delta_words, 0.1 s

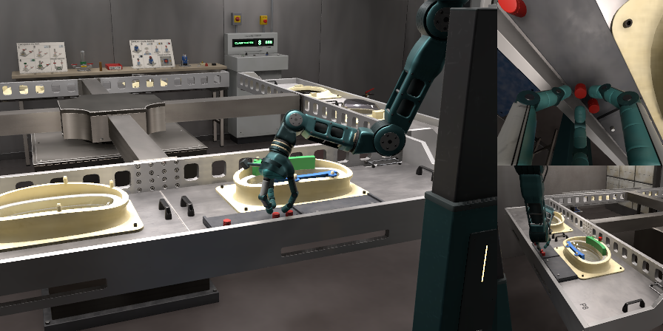R 78 565 1467, 0 100 0, 69 0 73, 31, tips 0 -24 152, 20 12 152, -21 12 153. Base. Camera 1523, 0 29 96, 100 0 0

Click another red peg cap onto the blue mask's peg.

R down 16 away 1 close 1t500501499i500500499m500501499 B500500500
